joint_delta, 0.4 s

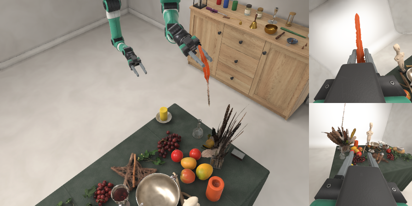R joints -40 -12 120 0 -23 0, 342 89 304, 76 64 -7, 64 -77 0, 43. L joints 15 86 42 -36 -46 2, 677 491 707, 76 65 -2, 58 -70 -42, 24. Torso joints 334. Base. Camera 1477 524 1306, -65 -21 -73, -26 97 -4

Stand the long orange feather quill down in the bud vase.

R502503497506500494500 L500506486495507507496 B447479499
